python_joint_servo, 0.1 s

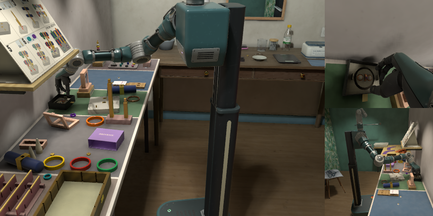R joints 37 39 -34 76 16 -75 63, 637 -362 69, 0 1 -100, 72 -70 0, 31, tips 15 20 126, 23 78 128, 5 54 116, -10 41 66, -21 39 59. Torso joints 766. Base. Camera 353 1255 707, -12 -90 -42, -99 14 0
arm.servo_j([0.647, 0.679, -0.595, 1.328, 0.287, -1.317, 1.106])
arm.gripper.move(0.031)
arm.move_thumb(0.015, 0.020, 0.126)
arm.move_index(0.023, 0.078, 0.128)
arm.move_middle(0.005, 0.054, 0.116)
arm.move_ring(-0.010, 0.041, 0.066)
arm.move_little(-0.021, 0.039, 0.059)
torso.move(0.766)
base.move(0.000, 0.000, 0.000)

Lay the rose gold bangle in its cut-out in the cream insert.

arm.gripper.move(0.067)
arm.move_thumb(0.015, -0.011, 0.123)
arm.move_index(0.017, 0.105, 0.124)
arm.move_middle(0.006, 0.043, 0.078)
arm.move_little(-0.021, 0.040, 0.059)
